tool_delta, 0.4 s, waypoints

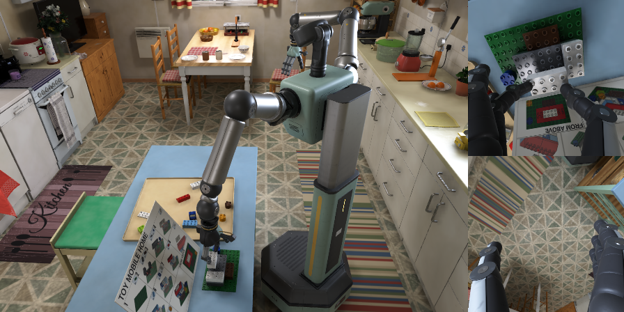R 344 717 1994, 0 100 0, -76 0 -65, 126, tips 0 -75 145, 23 74 147, 0 74 147, -23 74 147. L -111 1009 841, 0 100 1, -40 1 -92, 39, tips 0 30 145, 23 -83 143, 0 -27 146, -23 -77 145. Base. Camera 1112, -2 56 83, 100 3 0

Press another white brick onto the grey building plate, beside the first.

R500500500500500500500 L500500512500500500485t500490498i500500500m500516496r500500500 B500500500
